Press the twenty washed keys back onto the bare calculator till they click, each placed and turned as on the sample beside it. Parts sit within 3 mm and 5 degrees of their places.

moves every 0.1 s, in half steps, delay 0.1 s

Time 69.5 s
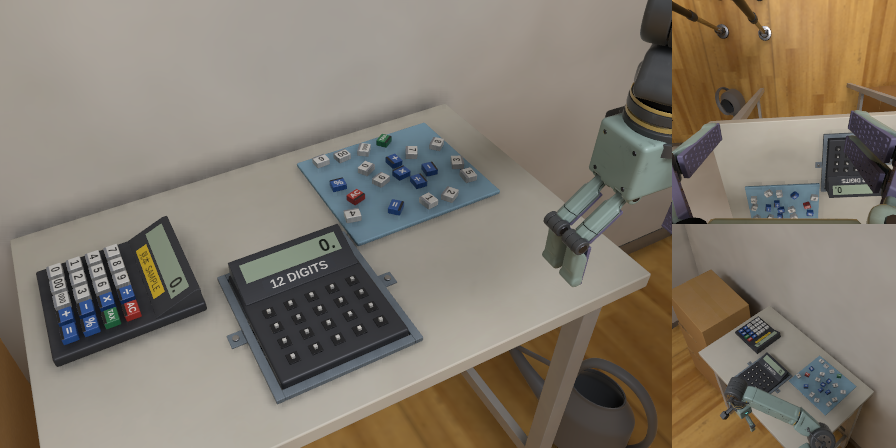C541 R564610361500600500408500462120e615587426

hold
B500502500
B502506500
B504511500
B506517500
B507523500
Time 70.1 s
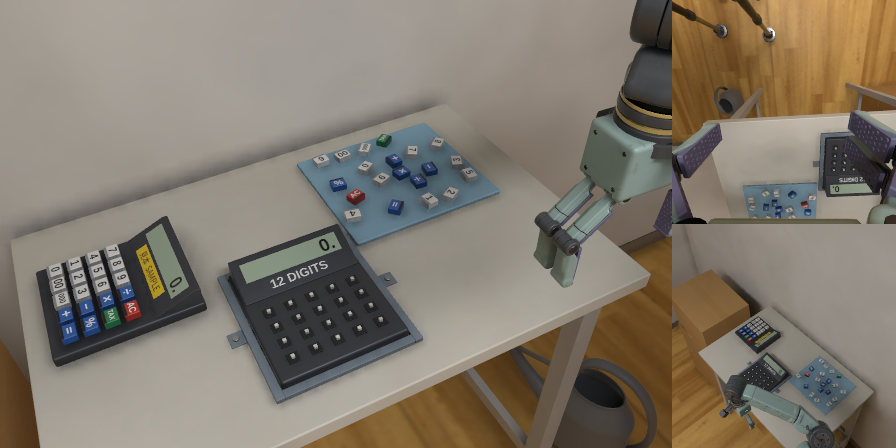C541 R559610361500600500408500462120e611587426

B508529500
B509533501
B511537501
B512540501
B513542500
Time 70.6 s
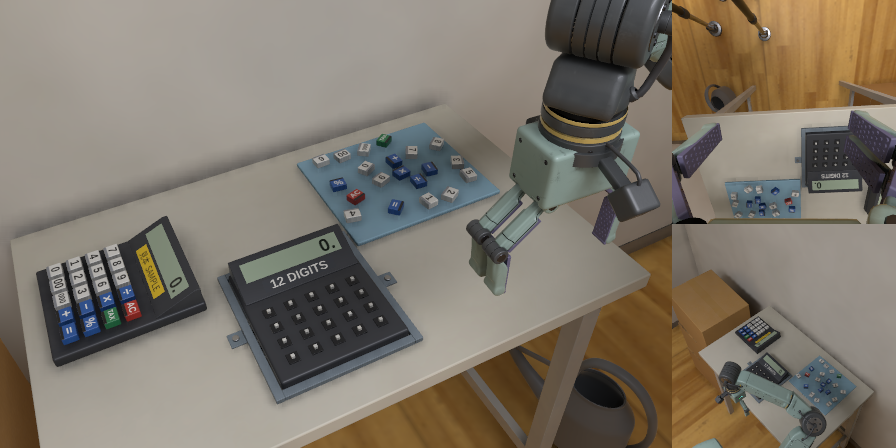C541 R542610359500600500408500461120e593587423

B513544500
B513545500
B513544501
B513542501
B513541500
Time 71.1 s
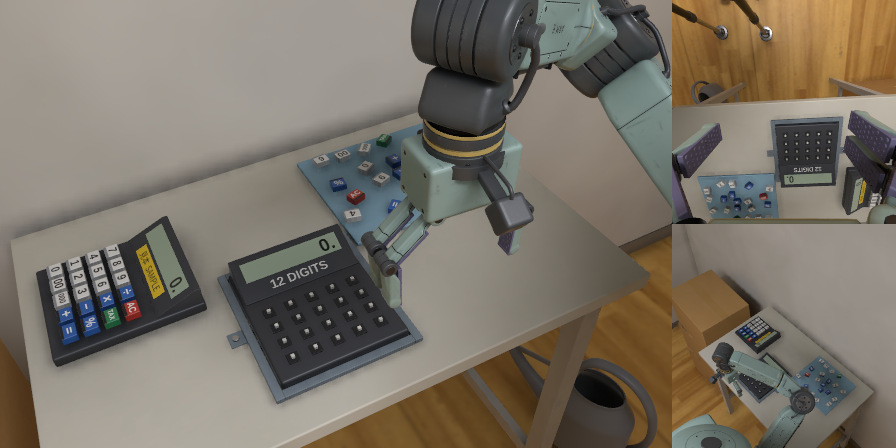C541 R518610356500600500408500461120e569587421

B512538500
B510535500
B509531501
B508526500
B507522500
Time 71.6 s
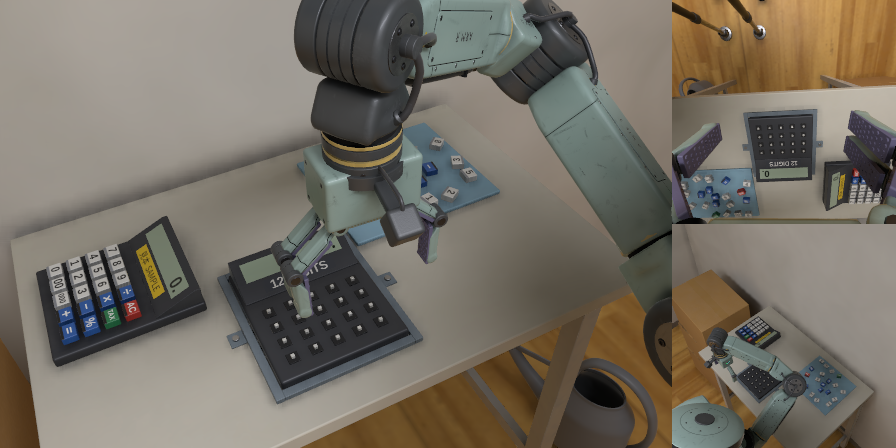C541 R500610354500600500408500461120e550587419

B504516500
B503510500
hold
hold
hold
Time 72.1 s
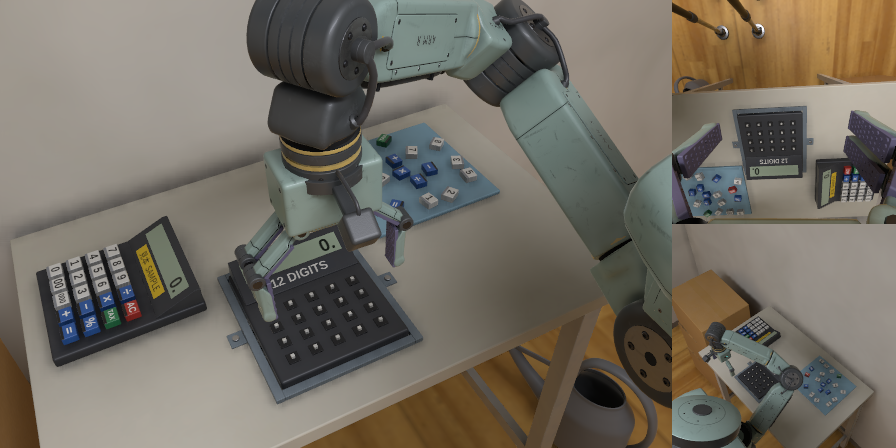C541 R495610354500600500408500461120e546587419

hold
hold
hold
hold
R506504523
R514508551
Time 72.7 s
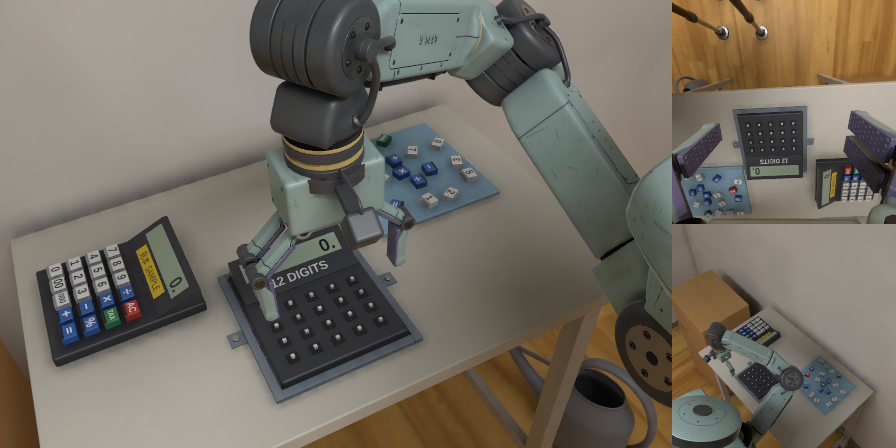C541 R496611355500600500408500461120e546588419

R523512584e560526543
R529514607e588518545
R533516626e616508543
R536518631e627498530
R536520634e621502522
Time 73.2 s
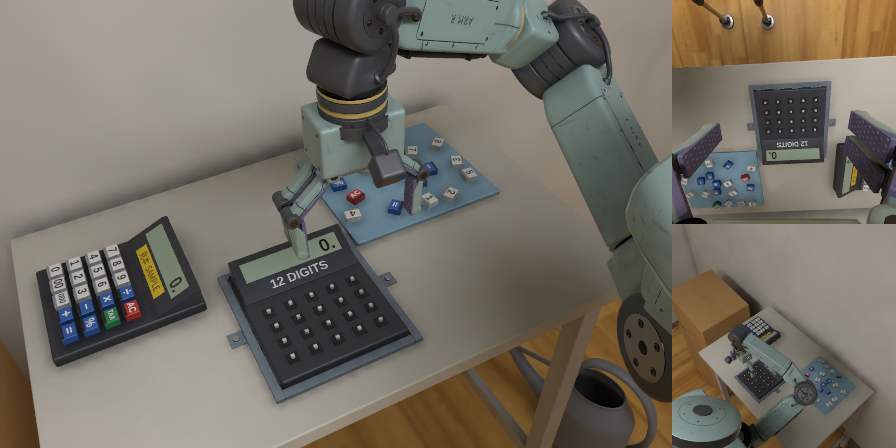C541 R503614383500600500408500461120e570592430

R538518633e610500510
R535518629e591510507
R535518629e585504499
R536520634e570512499
R535518632e561504493
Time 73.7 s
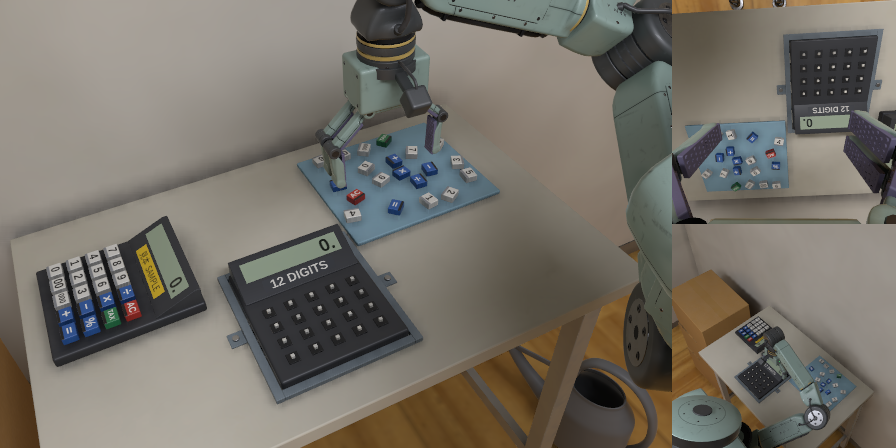C541 R513619417500600499408500461120e595594432

R533518633e550500491
R535518632
R533518623
R529518610e517496496
R521512585503502500500e511486492
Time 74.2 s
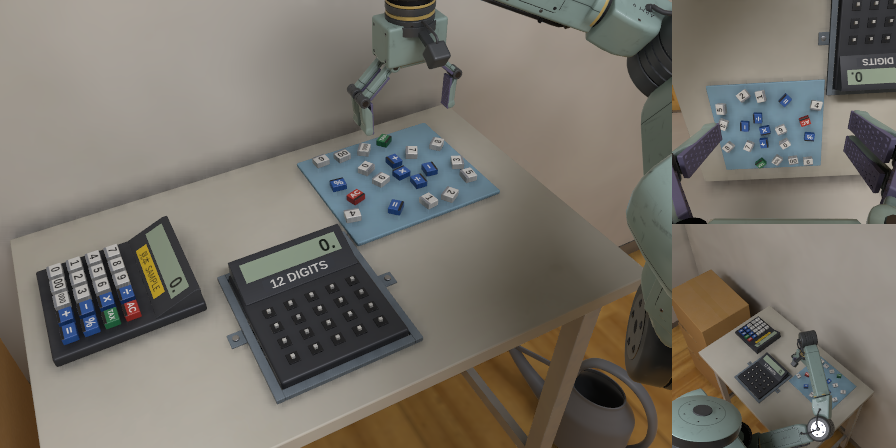C541 R522624449500600499408500461120e604596431

R513506557e504490495
R504504529
hold
hold
hold
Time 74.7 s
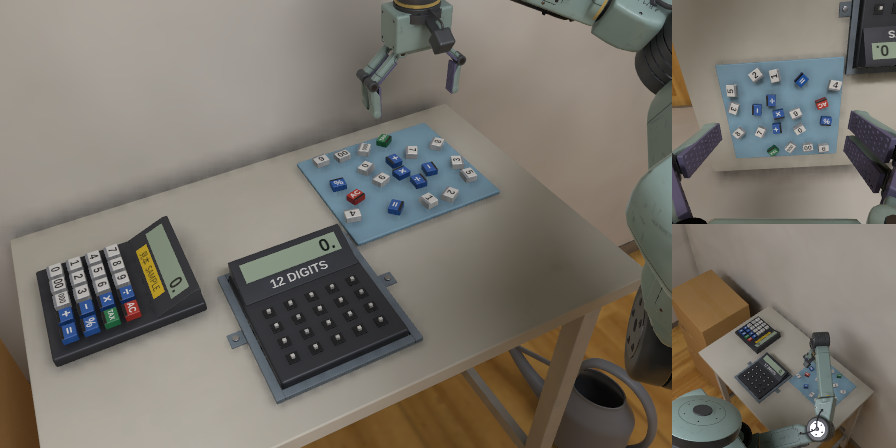C541 R524625457500600500408500462120e604595430

hold
R492512506500510500460
R485528513500524500460
R477550523500538500460
R469564529500548500460
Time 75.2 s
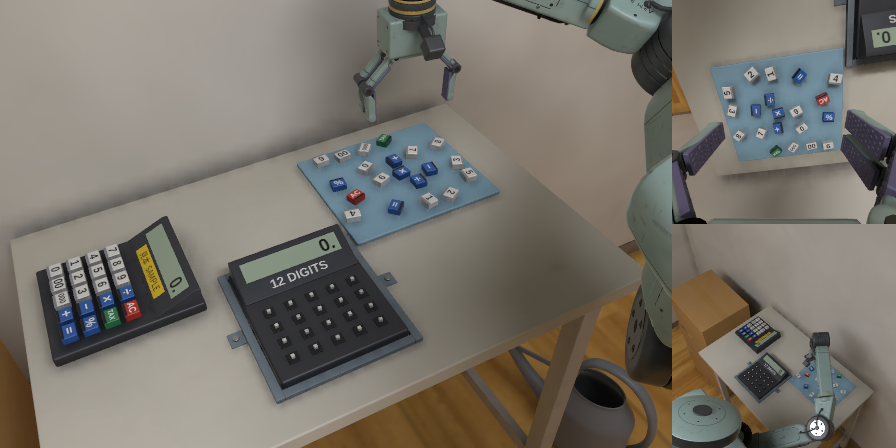C541 R521631460500600500403500477108e602596431

R466570531500554500460
R464574535500560500460
R462576537500560500460
R462576537501558502460
R465572534501556502460
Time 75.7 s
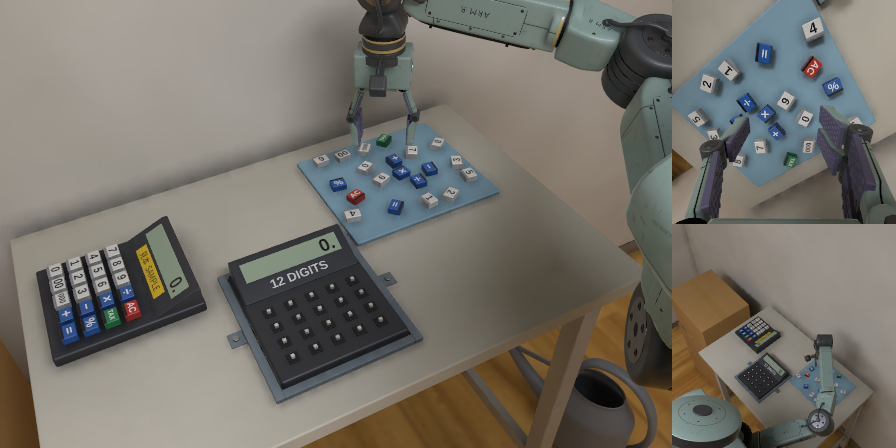C541 R512649469500600499404500527063e594603435

R470566531501552502464
R476548522500540500500
R483534514502526499500
R491516509503514500500
R498504504501504502500
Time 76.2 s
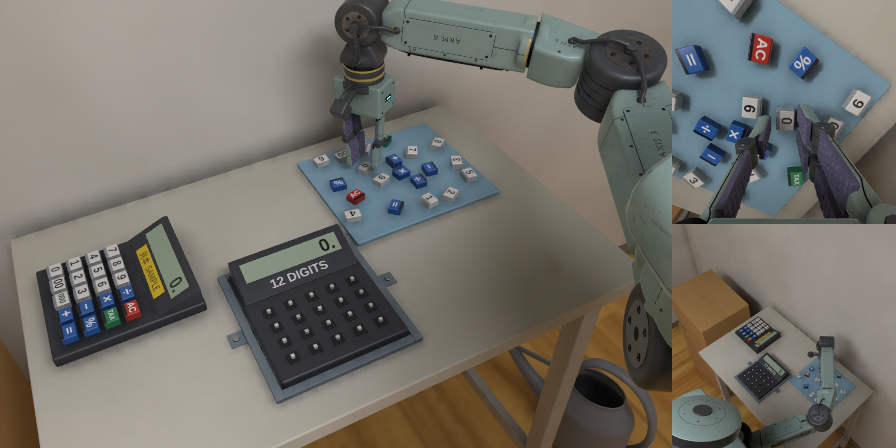C541 R506661474500600500417500556027e588607437

hold
hold
R502508499
R502516499
R502520499
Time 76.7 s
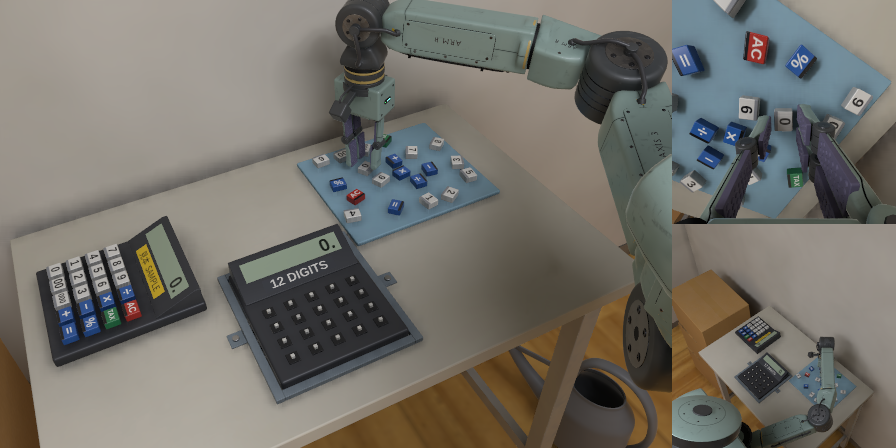C541 R506662474500600500417500556027e589608437

R500514500
hold
R500502500
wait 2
R500500500500500500489
hold
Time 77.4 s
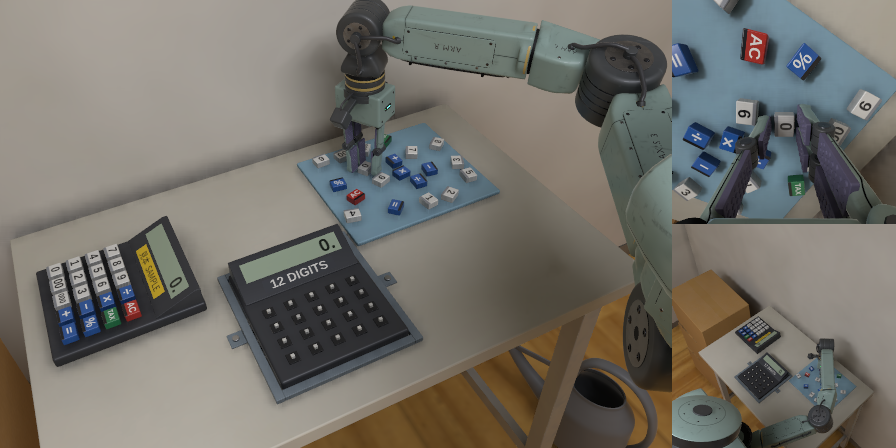C541 R506664474500600500417500555027e589609437

hold
hold
hold
hold
R500490500500500500494
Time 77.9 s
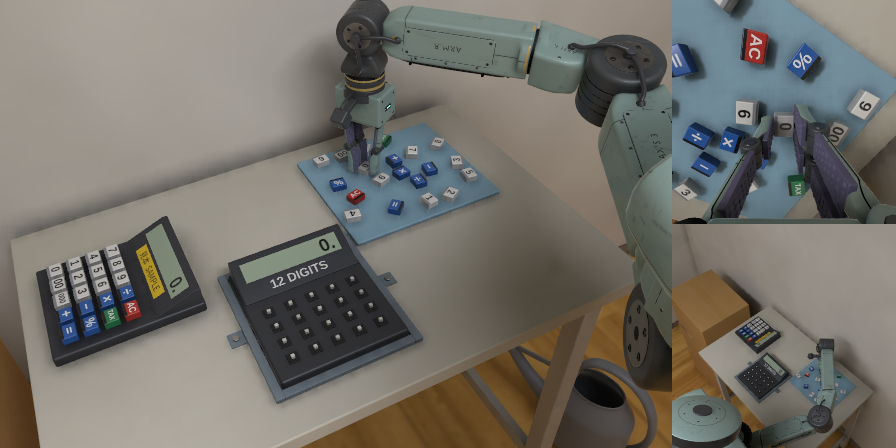C541 R506664474500600500417500555020e589609437

R500474500
R496456488500502500500
R492446464500504500500
R484452436500508500500
R476474407500514500500
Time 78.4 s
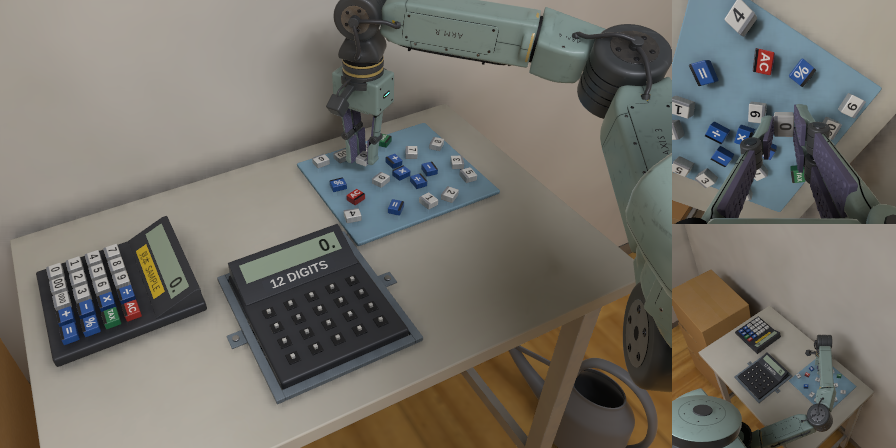C541 R505654467500600500419500558020e589603436

R470492389499518498500
R468498375499518498500
R466498369498520501500
R465500368498520501500e478488496
R466500369497520500500e465506503
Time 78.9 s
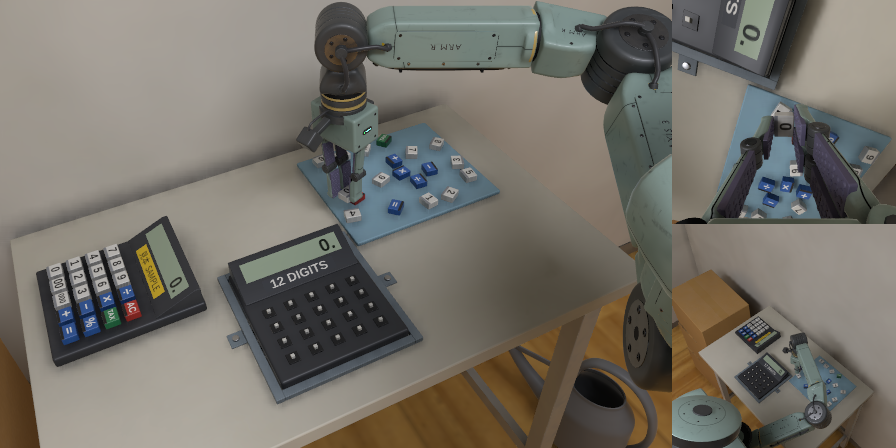C541 R497653436500600501429499571020e587598434

R465500371497518500500e457502501
R466502372498518501500e449498497
R465502368498520501500e438510500
R466502369498520501500e431508495
R465502375497520500500e425494487
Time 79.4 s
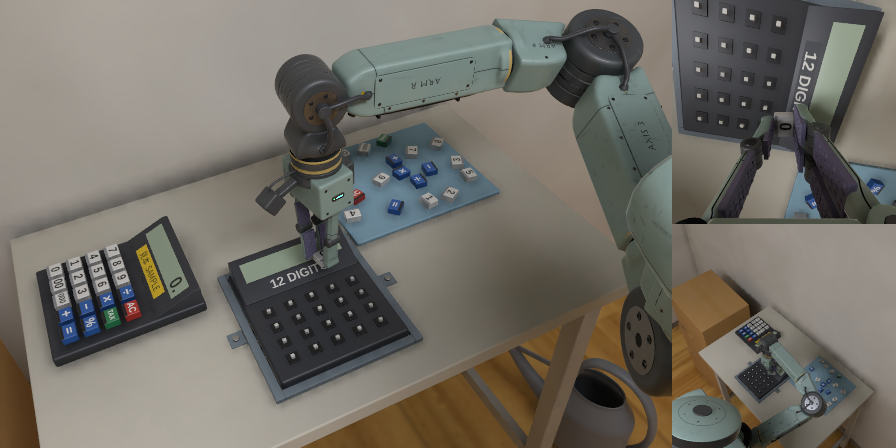C541 R488653403500600501442499582020e573599433

R467502374499518498500e414506485
R470504384500518500500e417512483
R475510402498514501500
R480516431498510501500
R489522456498506501500
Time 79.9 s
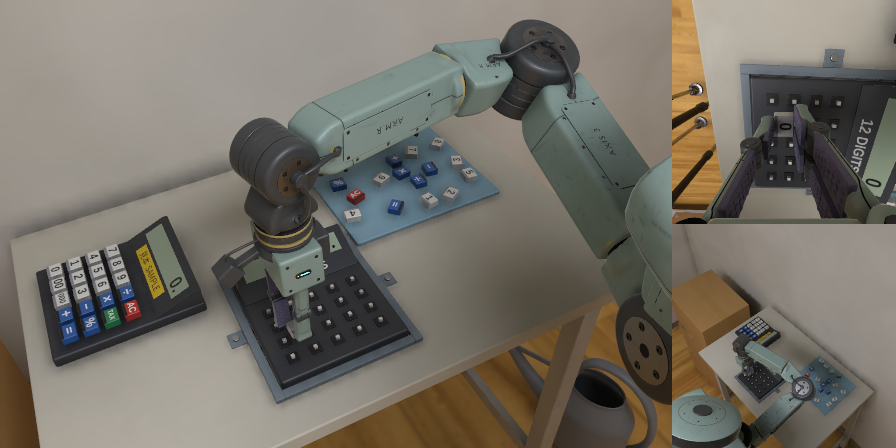C541 R481656374500600500455500589020e554599428

R496526483
R499518498
hold
R500502500
hold
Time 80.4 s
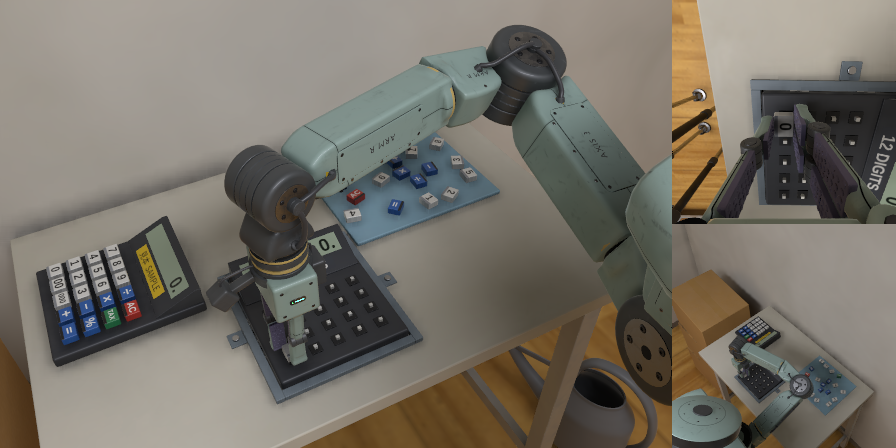C541 R480659373500600500455500589020e552600428

hold
R497504502
R494506502
R496510501
R500508500
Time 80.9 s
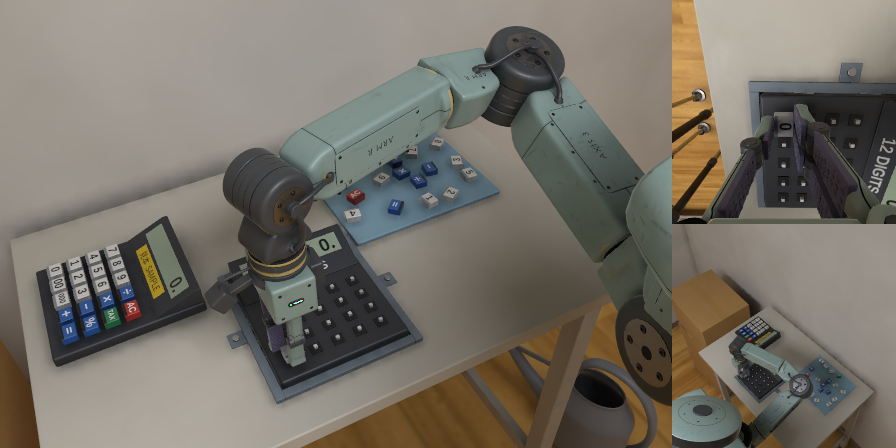C541 R480660373500600500455500589020e552601428

R500506500
hold
hold
hold
R500500500500502500510
R500500500500502500506
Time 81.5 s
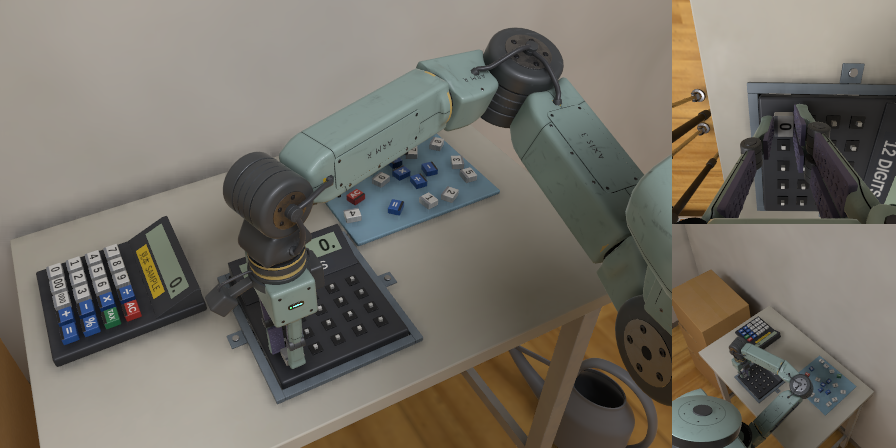C541 R480661374500600500456500590023e552601428

R500500500500500500500
hold
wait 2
R500488500499500498500
R502478499496500498500
R508480487493500497500
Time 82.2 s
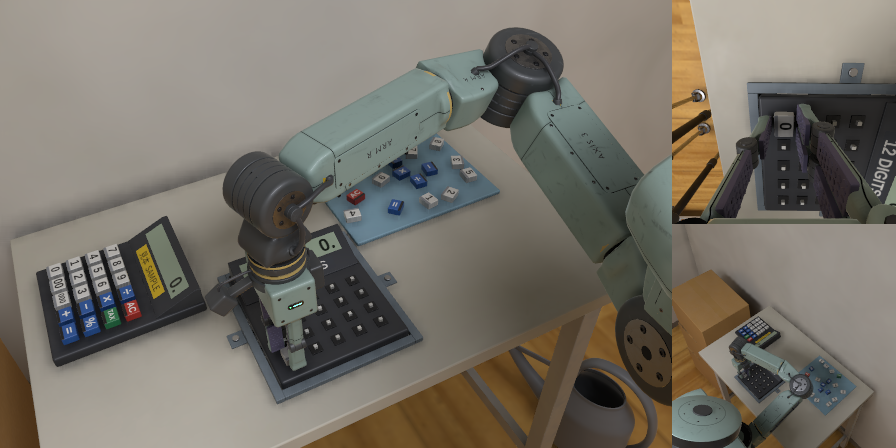C541 R480659373501600499455501589026e552600428

R515492477493500497500
R512504479496500498500
R506510488
R502516496499500498500
R502518499
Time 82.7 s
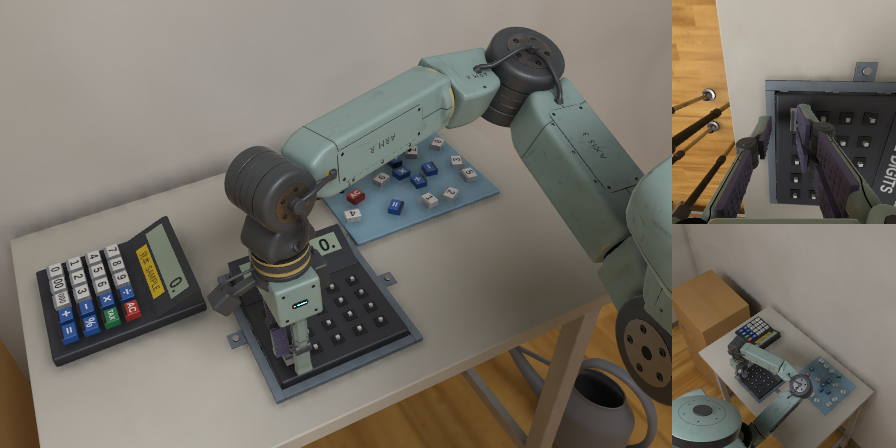C541 R482659370502600496456505589026e552601428

R500522500
R500526500
hold
R500526497
hold
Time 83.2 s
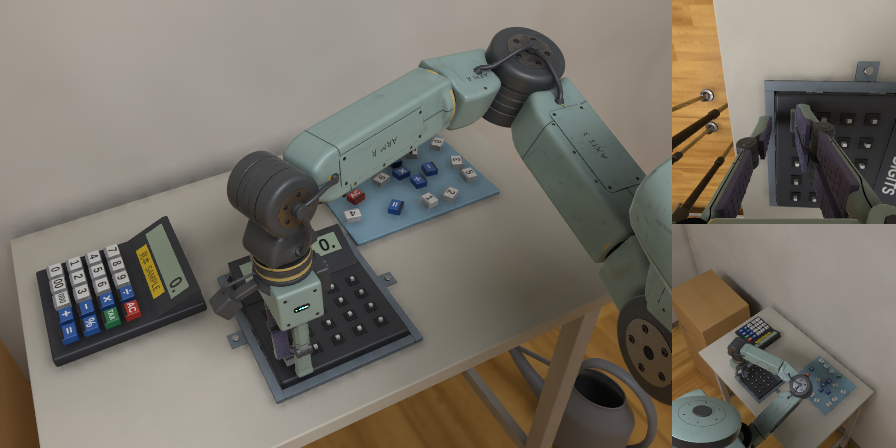C541 R482659370501600497456503590026e551601428

hold
R502504499502500499500
R500484503506502501500
R502472523504516502500
R507468549501536502500e532504514
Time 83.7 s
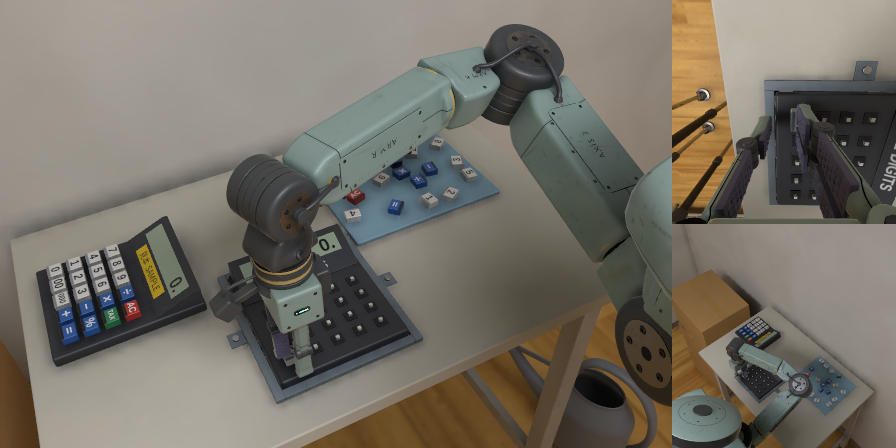C541 R482658370500600500457500590026e552598427

R512482582500560500500e548522527
R512496604500578500500e563514527
R512500621500592500500
R515500624500594500500
R516500630500598500500
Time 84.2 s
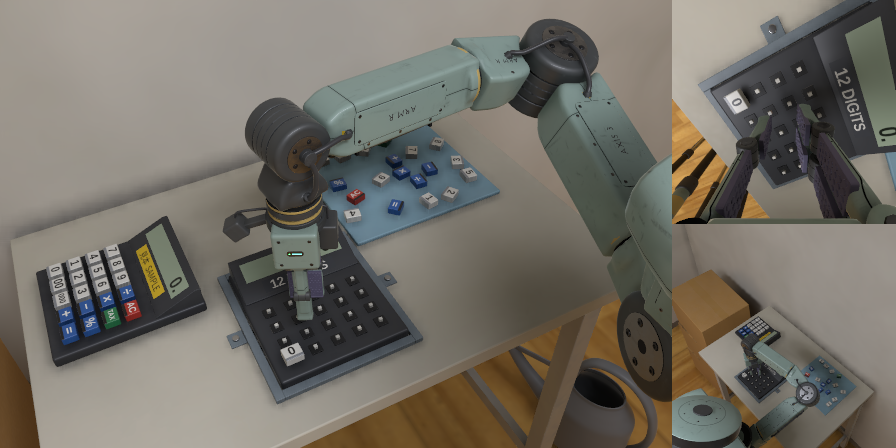C541 R485654394500600500519500598026e568599433

R516500630500598500500
R515500629500596500500e545500505
R515500629502596499500e531518510
R516502630502598499500e526518509
R515500629503598500500e517504503
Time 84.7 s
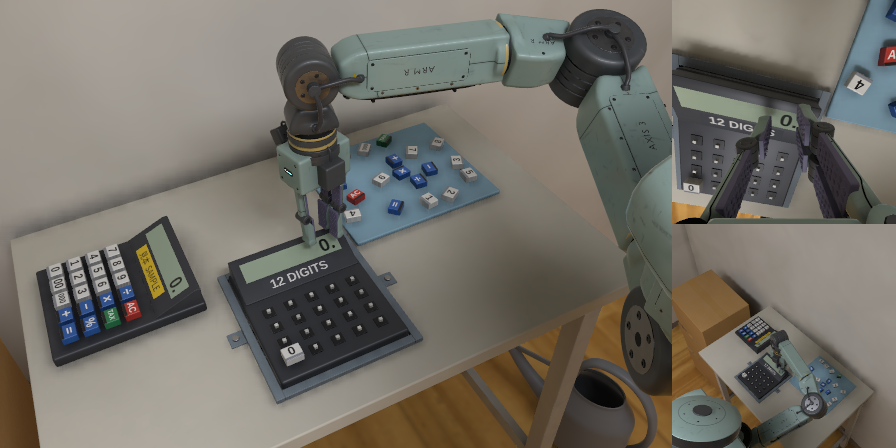C541 R489654428500600499587500549026e579600435

R516500630503600500500
R516500626502596499500
R515500632502598499500
R513502626503596500500
R513512618503590500500
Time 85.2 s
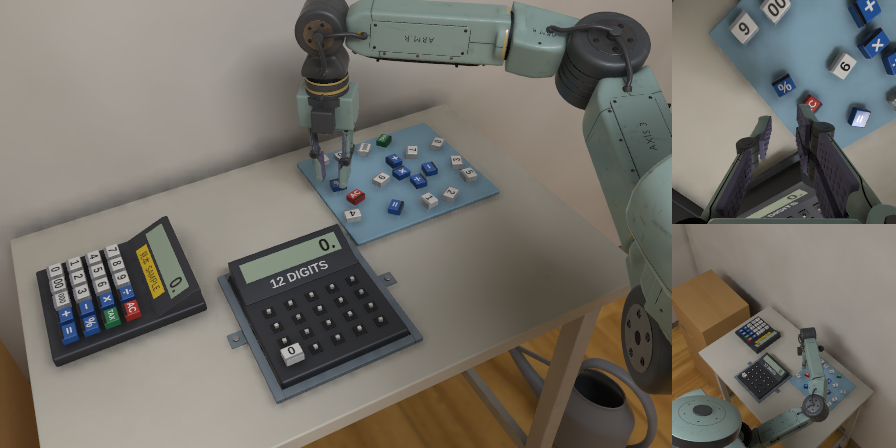C541 R493654462500600499593499464026e578600434

R511524610503582500500
R507530583503562500500
R504528558503544500500
R501516526503522500500
hold
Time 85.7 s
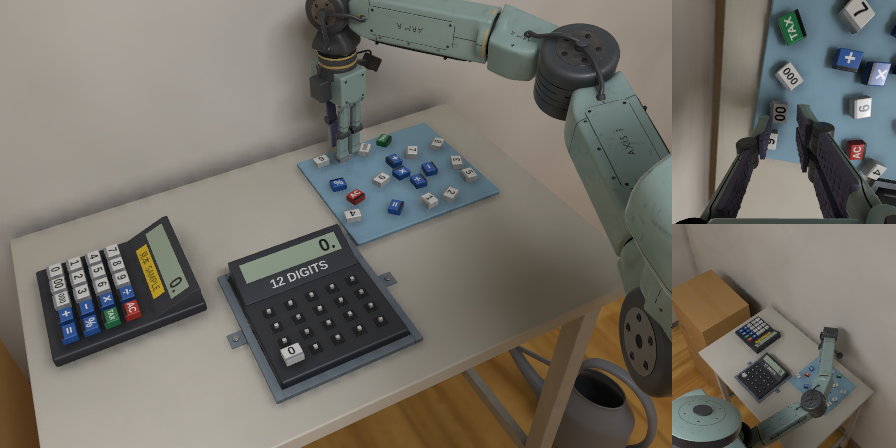C541 R496660484500600500558500419026e572605435

hold
R497500500500498500500
hold
hold
R499510498500500500500
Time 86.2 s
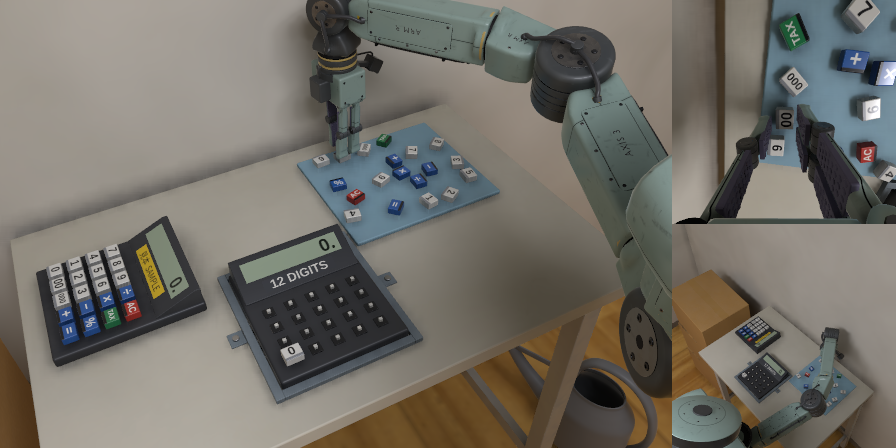C541 R496660484500600500557500418026e572605435

R499518498
R500520500
R500514500
R500508500
hold
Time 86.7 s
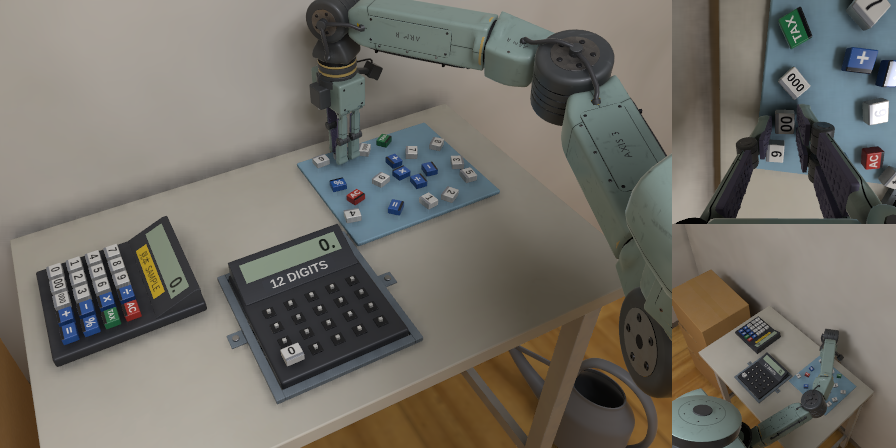C541 R496664484500600500557500418026e572606436

hold
hold
R500500500500500500490
hold
hold
hold
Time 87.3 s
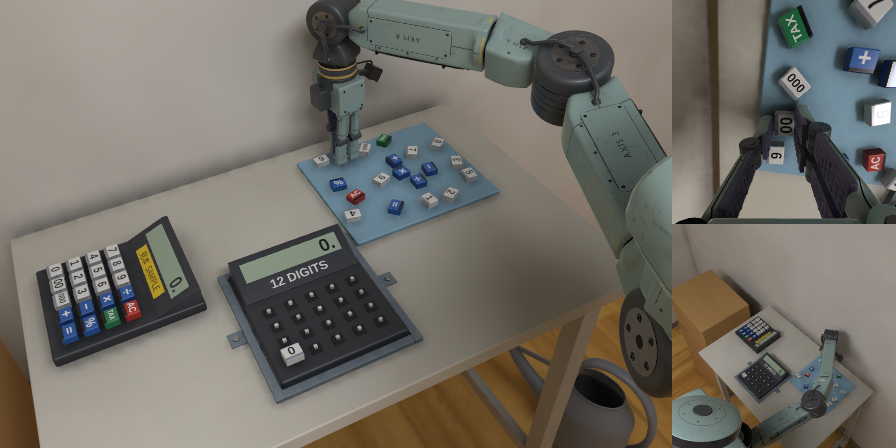C541 R496664484500600500557500418021e572606436

hold
hold
R500490500500500500494
R500474500
R499458488500492500500
R497448468499474498500
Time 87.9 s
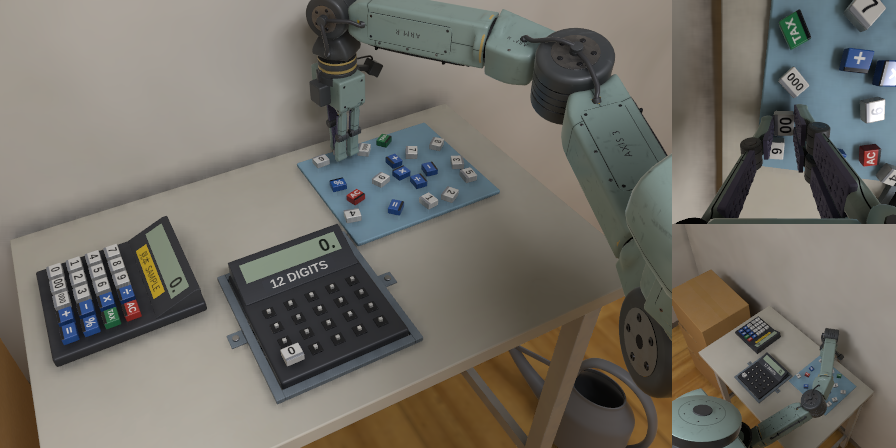C541 R496660483500600500559500419020e572604435

R496454439498452497500
R492472413498430497500
R491490394497416495500
R489498385497406495500
R489500378497400495500
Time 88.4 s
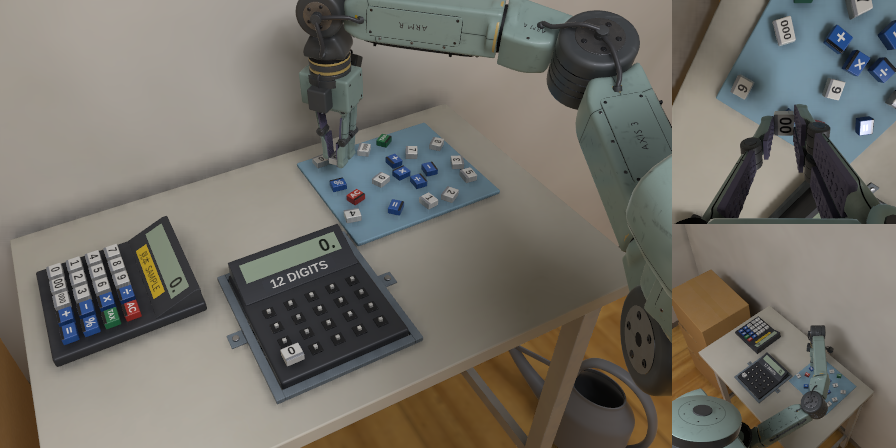C541 R494653461503600500595497469020e578599434

R489498378497402495500
R491498377498402494500
R489500378500404493500e488504501
R490500375501402494500
R489502378501402494500
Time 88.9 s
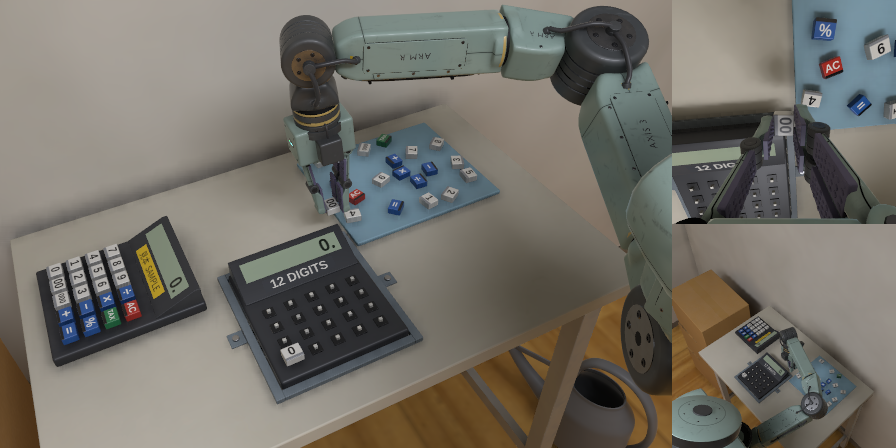C541 R491653426506600506580491560020e577598434

R491502377501402494500
R491504377502402496500
R491502374503402498500
R492502378503404498500
R493502383503406498500
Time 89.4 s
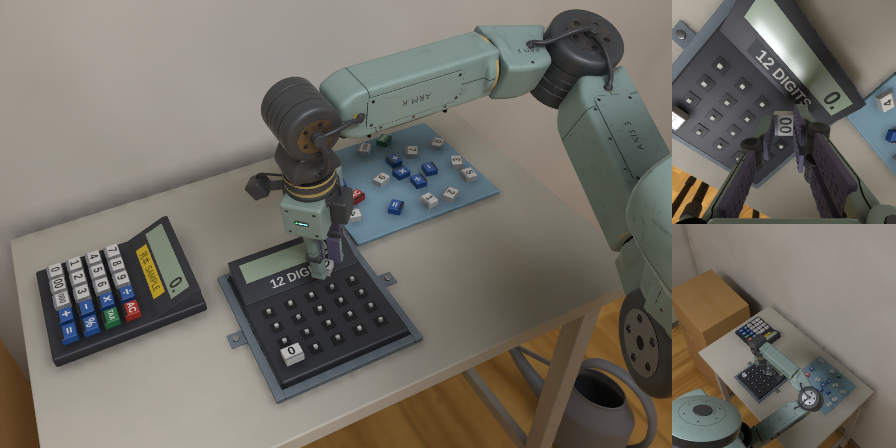C541 R489653397502599514514486598020e567598432

R492506388502410499500e447518494
R494512409501426502500
R496518432501446502500
R498522462500470500500
R498524484499486498500
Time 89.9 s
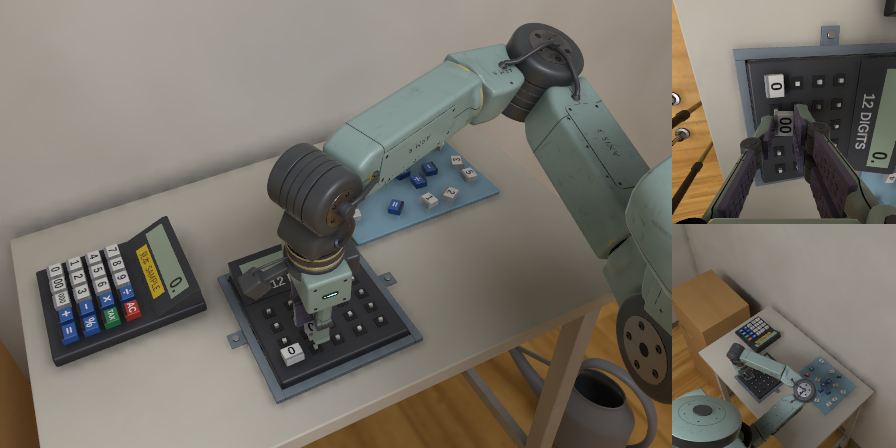C541 R488657376493599514456484588020e557601430

R499518498
hold
R500502500
hold
hold
R500504500
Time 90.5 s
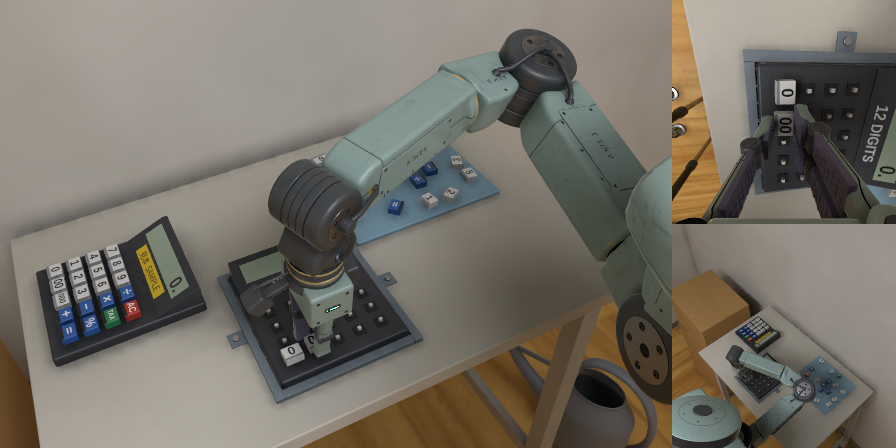C541 R488659376493599514456485588020e556603431

R498508501
R498508501
hold
hold
R500502500500500500510
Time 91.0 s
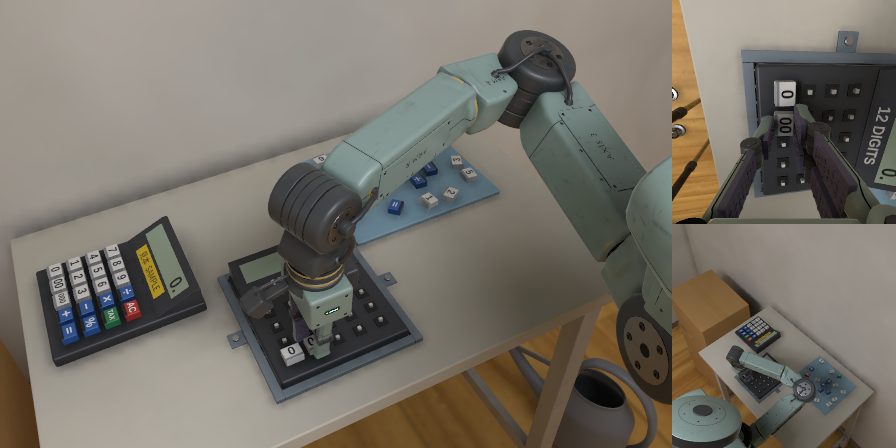C541 R487660376493599514456485588020e556603431

R500500500500500500506
hold
R500502500
hold
hold
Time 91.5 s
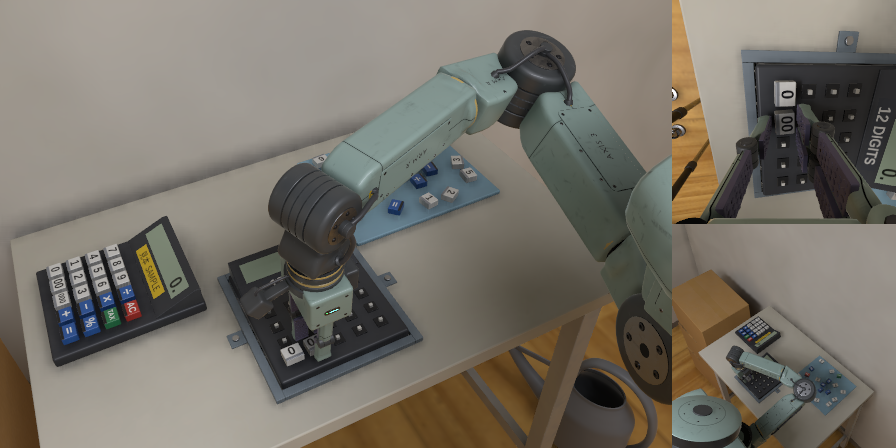C541 R488660376493599514456485588026e556603431

hold
R498488501492500496500
R500480500483500493500
R506484491475500489500
R511496480474500487500
R509506481481500491500
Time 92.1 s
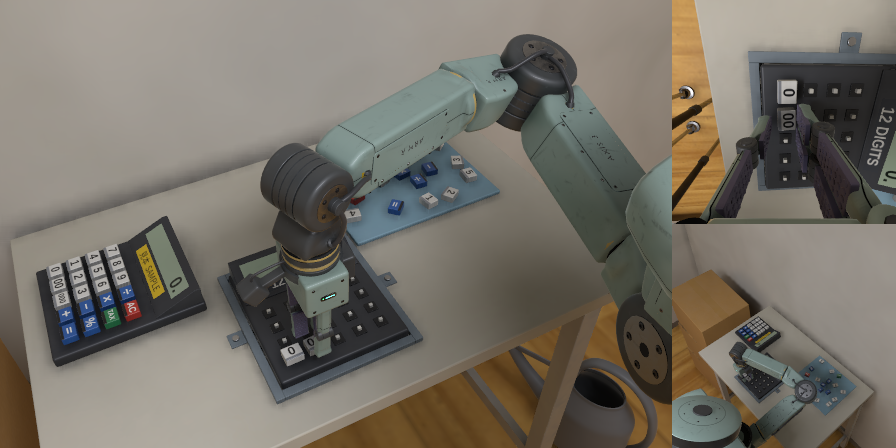C541 R488657375499600501455499589026e557607433

R505510489492500496500
R502516496
R500518500
R500522500
R500526500
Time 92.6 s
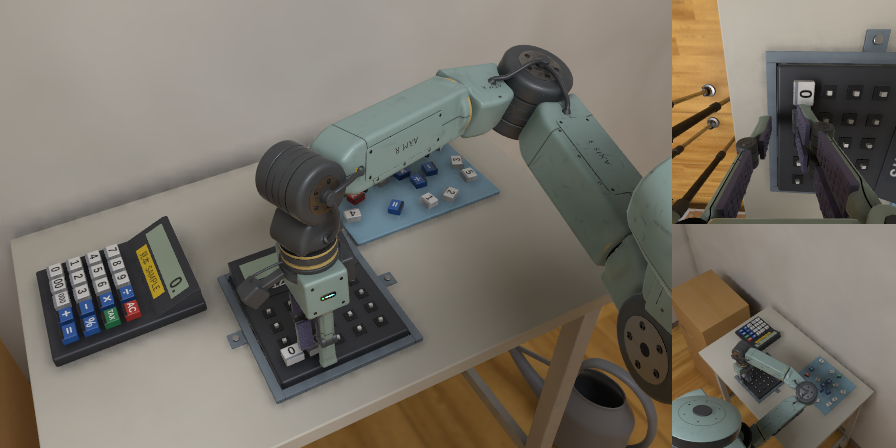C541 R489659373502600496455505589026e557609433

R500526500
hold
hold
hold
R500504497502500499500
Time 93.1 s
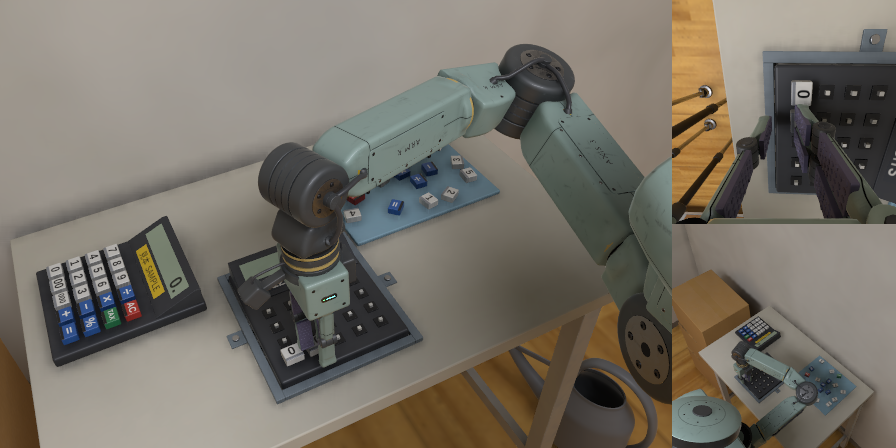C541 R489659373501600497456503590026e557609433

R503484500506498501500
R509472523506492501500
R520468549501486502500
R531482581500478500500
R540494604499470498500e593504520
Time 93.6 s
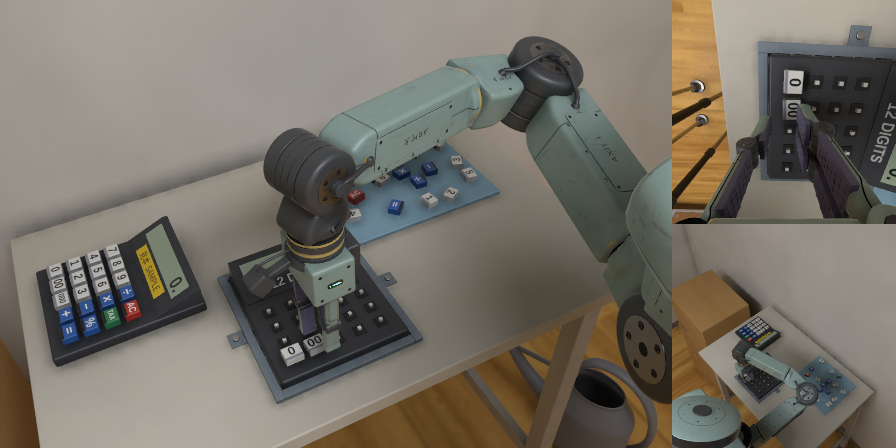C541 R492655380499600500449500586026e565608435

R546500620499464498500e603508518
R549500625500464500500e606498508
R549500627500462500500e599498501
R550500629502462499500
R551500631502462499500e579500493
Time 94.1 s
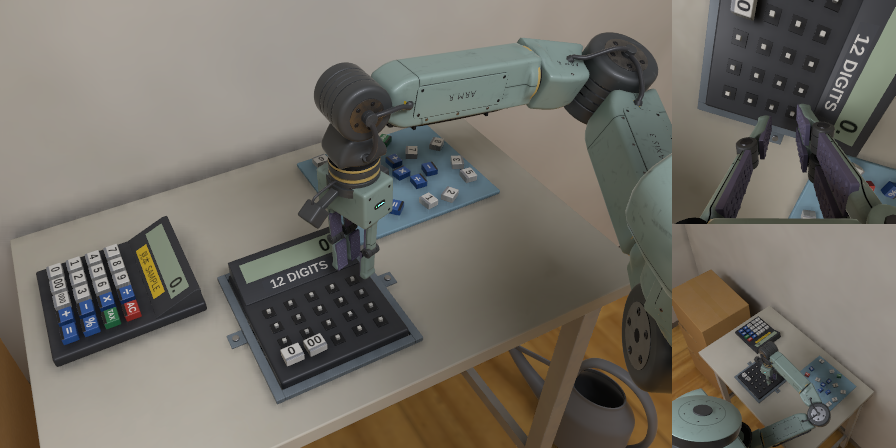C541 R504654411500600499425500566026e591609437

R551504631503462500500e574496490
R547512621503464500500
R541526610502466499500
R531532586502474499500
R522528558502482499500
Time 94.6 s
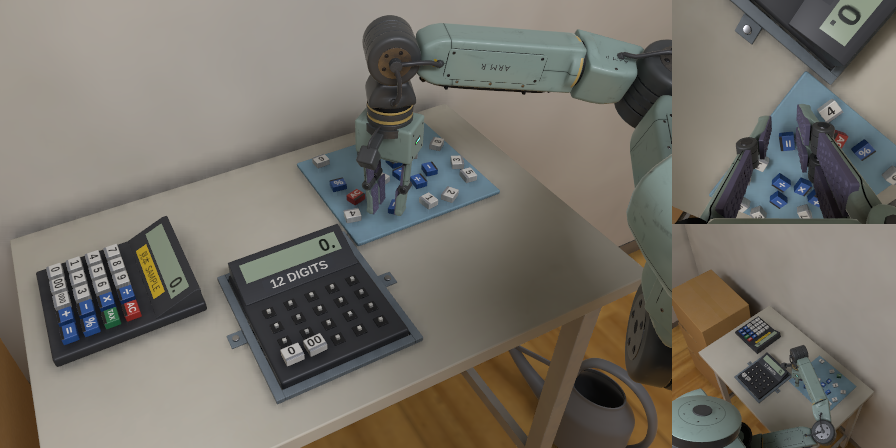C541 R516658442500600499408500540026e605613436

R510516527
hold
hold
R499500498501498502500
hold
